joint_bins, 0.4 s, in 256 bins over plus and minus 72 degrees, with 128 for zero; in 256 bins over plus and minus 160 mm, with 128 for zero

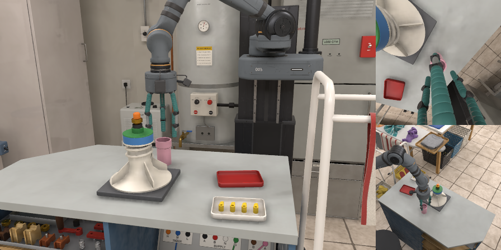R joints -9 73 50 102 -8 32 -58, 385 -323 114, 0 -1 -100, -25 -97 1, 72. Torso joints 881. Camera 1385 13 436, -93 -23 -28, -24 97 -2

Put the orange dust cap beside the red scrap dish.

131 120 109 120 119 160 165 144 128
